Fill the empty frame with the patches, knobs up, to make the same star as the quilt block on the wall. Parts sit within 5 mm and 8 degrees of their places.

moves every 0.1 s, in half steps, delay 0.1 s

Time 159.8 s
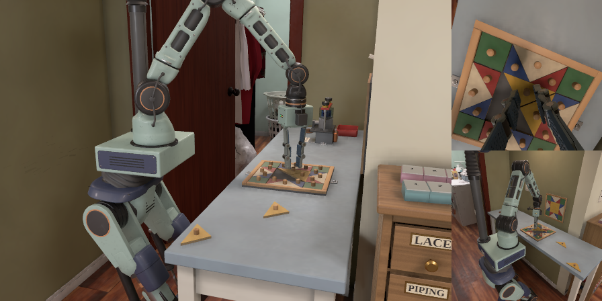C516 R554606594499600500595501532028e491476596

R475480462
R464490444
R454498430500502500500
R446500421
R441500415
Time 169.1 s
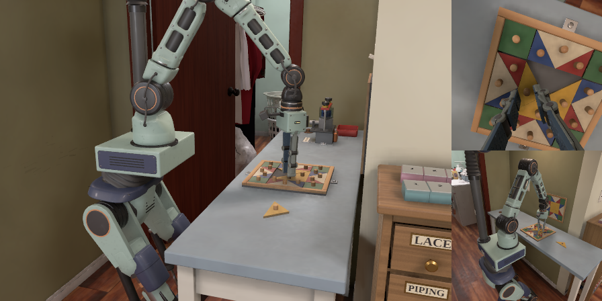C516 R548606577499600500475500597028e487474580

R488478460500506500500
R482490439500510500500
R477498423500512500500
R474500413500514500500
R471500408500514500500
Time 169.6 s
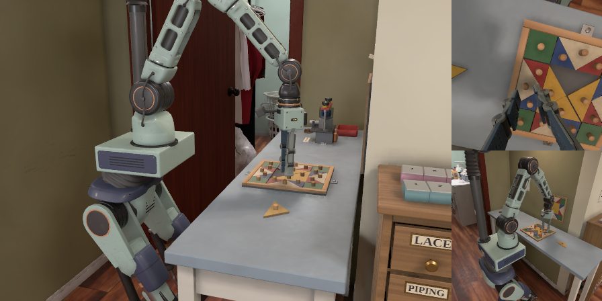C516 R543603562500600500483500598028e482472577

R473500409500514500500
R473500409500514500500
R472500407500514500500
R474500407498514499500
R474502413497514501500
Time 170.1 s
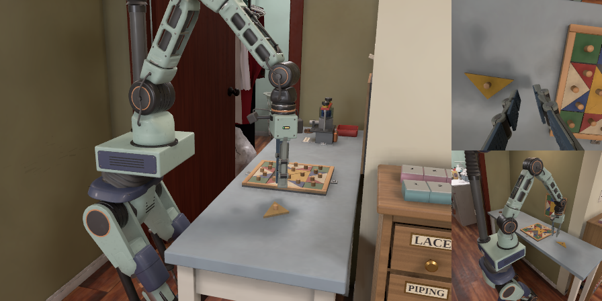C516 R537602537500600501496499600028e480473569

R478506425499512502500
R483516442500510500500
R488524458498508499500
R492528474
R496528488
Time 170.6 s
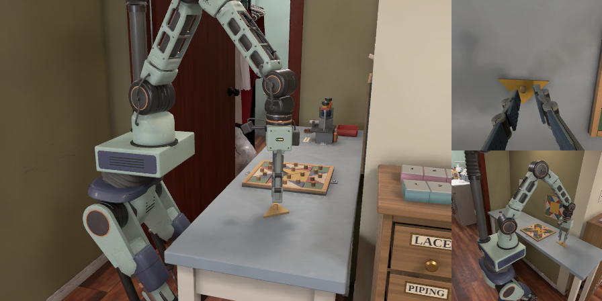C516 R532606521500600501506499600028e481476561

R499524496
R500516500
hold
R500502500
hold
